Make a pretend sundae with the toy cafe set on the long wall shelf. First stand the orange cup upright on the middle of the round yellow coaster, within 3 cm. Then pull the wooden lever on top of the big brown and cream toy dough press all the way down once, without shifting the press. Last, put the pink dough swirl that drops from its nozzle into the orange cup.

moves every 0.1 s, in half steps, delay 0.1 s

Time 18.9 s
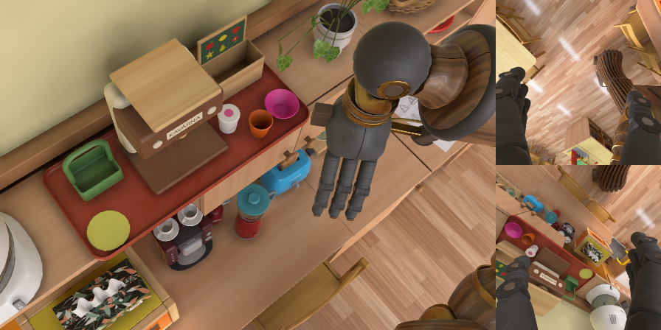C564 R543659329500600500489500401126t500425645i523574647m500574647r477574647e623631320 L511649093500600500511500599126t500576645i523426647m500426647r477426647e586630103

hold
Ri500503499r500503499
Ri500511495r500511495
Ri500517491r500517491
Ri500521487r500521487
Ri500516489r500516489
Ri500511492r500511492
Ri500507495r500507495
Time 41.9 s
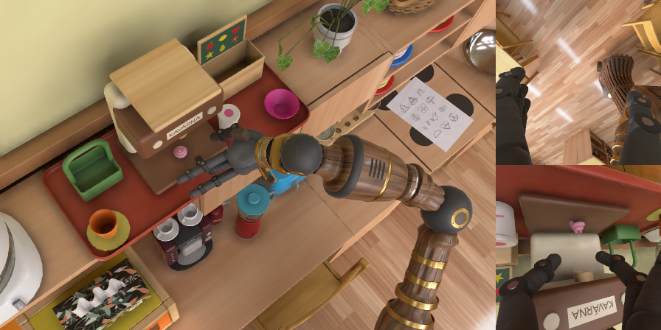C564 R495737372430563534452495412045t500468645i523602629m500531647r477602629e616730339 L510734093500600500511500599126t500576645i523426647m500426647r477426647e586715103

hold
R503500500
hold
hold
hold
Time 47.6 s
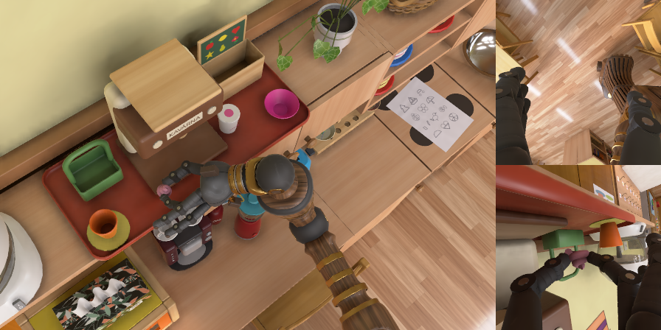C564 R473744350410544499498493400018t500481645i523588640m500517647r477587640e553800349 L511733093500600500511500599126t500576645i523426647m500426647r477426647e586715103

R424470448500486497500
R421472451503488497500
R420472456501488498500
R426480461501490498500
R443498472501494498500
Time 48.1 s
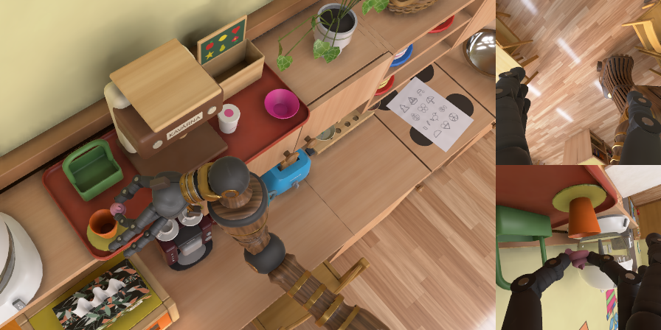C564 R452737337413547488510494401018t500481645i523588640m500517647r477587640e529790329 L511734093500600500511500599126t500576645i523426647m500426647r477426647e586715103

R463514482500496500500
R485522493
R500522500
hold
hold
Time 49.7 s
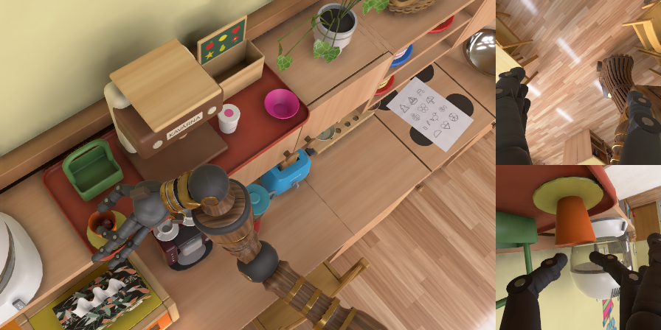C564 R447742334413547486512494401032t500474645i523592637m500524647r477592637e528793328 L511733093500600500511500599126t500576645i523426647m500426647r477426647e586715103

Ri500507494r500507494
Ri500505496r500505496
hold
R501492498t500495500m500505500
R502474494t500487500m500513500
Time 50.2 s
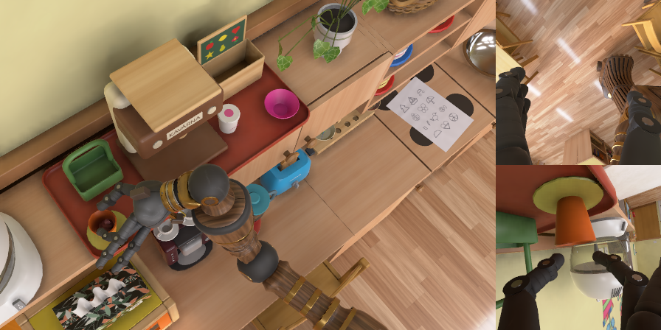C564 R447741334413547486512494401037t500472645i523602629m500527647r477602629e527793327 L511733093500600500511500599126t500576645i523426647m500426647r477426647e586715103

R504454488t500484499m500516499
R509432474
R512424463
R512432466m500502500
R509450476
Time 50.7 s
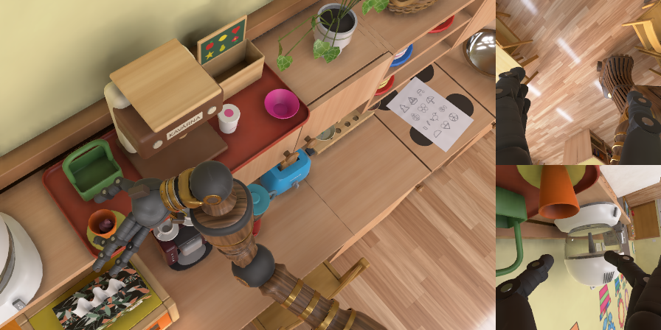C564 R449726328413547486512494401069t500456645i523602629m500543646r477602629e523778320 L511734093500600500511500599126t500576645i523426647m500426647r477426647e586715103

R504474488t500499500
hold
hold
hold
hold
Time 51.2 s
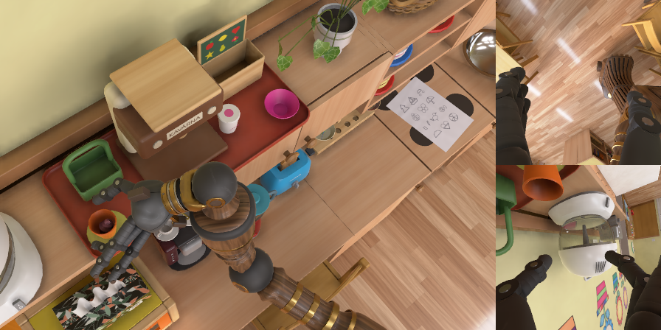C564 R449721326413547486512494401070t500455645i523602629m500543647r477602629e522775318 L511733093500600500511500599126t500576645i523426647m500426647r477426647e586715103

hold
hold
hold
hold
hold
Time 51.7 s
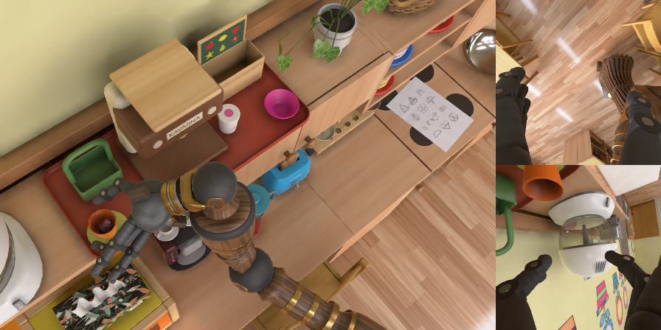C564 R449721326413547486512494401070t500455645i523602629m500543647r477602629e522775318 L511733093500600500511500599126t500576645i523426647m500426647r477426647e586715103

hold
hold
hold
hold
hold
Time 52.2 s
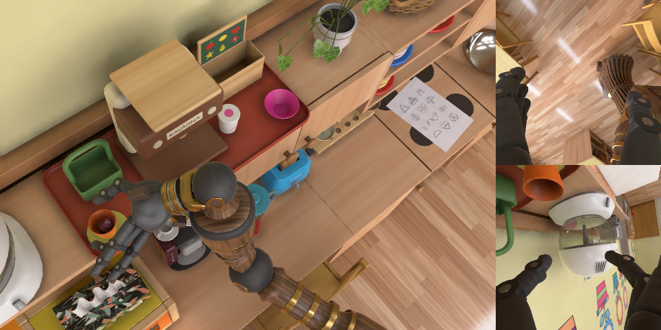C564 R449721326413547486512494401070t500455645i523602629m500543647r477602629e522775318 L511733093500600500511500599126t500576645i523426647m500426647r477426647e586715103

done
